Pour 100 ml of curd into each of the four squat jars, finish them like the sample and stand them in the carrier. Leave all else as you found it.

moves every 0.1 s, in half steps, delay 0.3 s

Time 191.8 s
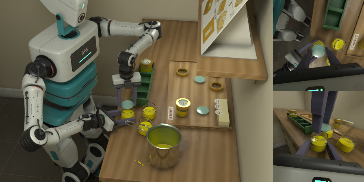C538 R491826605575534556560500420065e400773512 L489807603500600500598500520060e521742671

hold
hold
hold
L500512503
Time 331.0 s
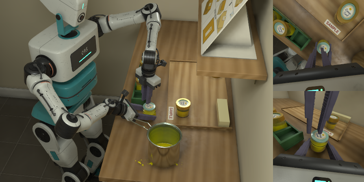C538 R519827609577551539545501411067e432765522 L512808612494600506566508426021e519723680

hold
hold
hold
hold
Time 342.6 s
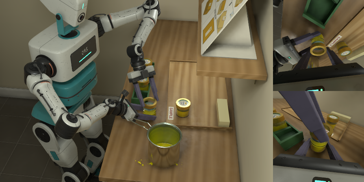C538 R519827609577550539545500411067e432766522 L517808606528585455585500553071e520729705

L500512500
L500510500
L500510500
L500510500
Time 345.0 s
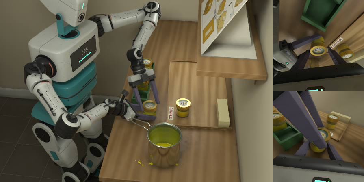C538 R519827609577550539545500411067e432766522 L517814607527586456585500553084e521732703

L499502501530500518500
L497502503531500519500
L496502504531500519500
L497502503531500519500
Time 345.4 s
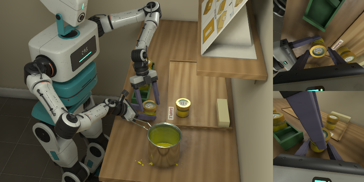C538 R519827609577550539545500411067e432766522 L517814607515596476585500553084e521728695

L497502503526500517500
L497500503519500512500
L499500501510500507500
L500500500504500501500
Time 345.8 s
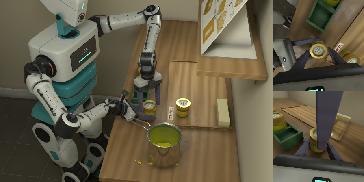C538 R519827609577550539545500411067e432766522 L516815607503600495585500553084e521728683

hold
L501500501500500500477
hold
hold
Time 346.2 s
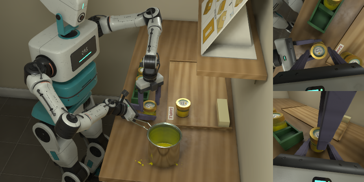C538 R519827609577550539545500411067e432766522 L516815608500600500585500552084e521729680

hold
L499500499
hold
hold
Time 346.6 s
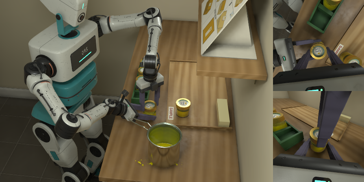C538 R519827609577550539545500411067e432765522 L516815608500600500585500552071e521729680

L499500499500506500500
L499500499500544500500e500498500
L499500499500584500500
L499500499500600500500
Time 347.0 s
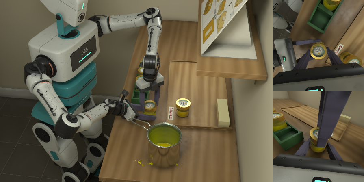C538 R519827609577550539545500411067e432766522 L516815608500600500586500551071e521729680

L500500500499604501500e503512506
L500500500499604501500
L501500499499604499500
L501500499499604499500e501506501
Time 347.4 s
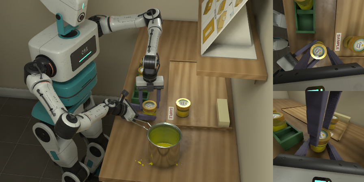C538 R519827609577550539545500410067e432765522 L516815608500600500599500483071e522731680

L501500499500604500500
L501500499500604500500
L500500500499604501500e503512506
L500500500499604501500
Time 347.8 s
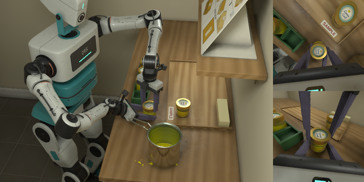C538 R519827609577551539544501410067e432765522 L516815608500600501557500418071e522733681

L499500499499604501500e501506501
L500500497500606500500
L500500497499606501500
L500500497499604501500e501508504
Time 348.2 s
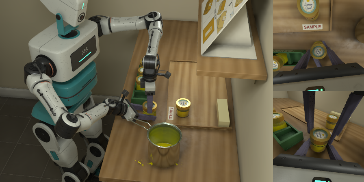C538 R519827609577551539544501410067e432765522 L516815608500600500481500402071e522735681

L500500497499604501500
R500500503499498499500 L500500497499604501500e500502500
L500500497499596501513
L499500499500560500500
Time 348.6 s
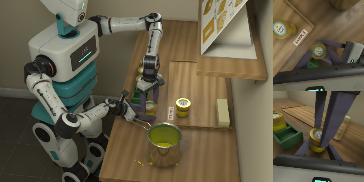C538 R519827609577550539544501410067e432765522 L516815608500600500416500445071e523737682

L499500499500522500500
hold
R500500500 L500502500499492501500
L500500500500456500500
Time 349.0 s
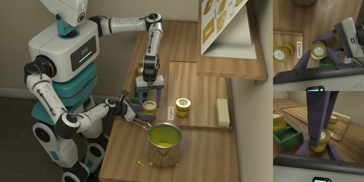C538 R519827609577550539545500411067e432765522 L516815607501600500401501489084e523738682

L500500500500418500500
L500500500500402500500e499490499
L500500503500400500500
L500500500500398500500
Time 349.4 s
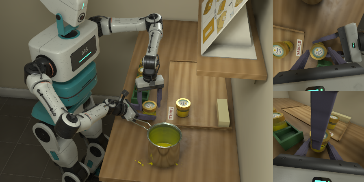C538 R519827609577550539545500411067e432765522 L516815607500600500409500458084e523738682

L500500500500398500500e499492499
L506500497499398499500
L511500497499396499500e499490499
L503502500500398500500e497486497
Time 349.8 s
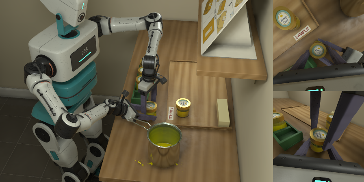C538 R519827609577550540546500411067e432765522 L516815608500600500473500404083e523736681

L499500499500400500500
L497500500500398500500
L500498500500398500500e499492499
L501498501500400500500
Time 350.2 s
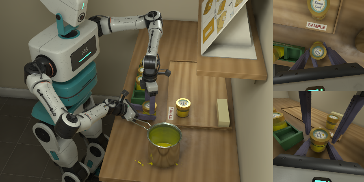C538 R519827609577550539545500411067e432766522 L516816608500600500539500408084e522734681

L500500500500400500500e497488494
L500502500501400501500
L499500499500400500500e497490494
L500500500500398500500
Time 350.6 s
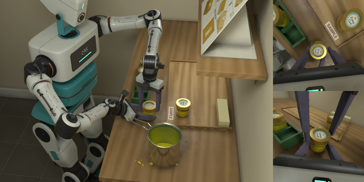C538 R519827609577550539545500411067e432765522 L516815608500600500596500471084e522732681

L500500500500398500500e496484496
L500500500500400500500
L500500500500400500500
L500500500499398501500e496486499
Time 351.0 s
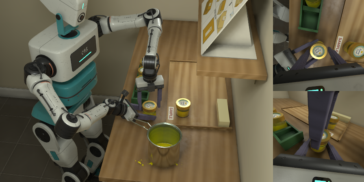C538 R519827609577550539545500411067e432765522 L516815608500600500593500538084e521729680

L500500500500398500500
L504498499500398500500
L513498496499398499500e494482497
L501502501500398500500
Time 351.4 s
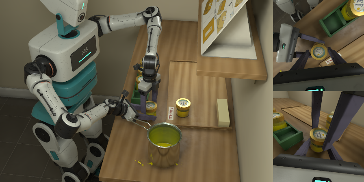C538 R520827608577550539545500411067e432765522 L514816608499600501541500591083e520726679

L499500499501398499500
L499500499500400500500
L500500500500400500500e493480496
L501500501500398500500
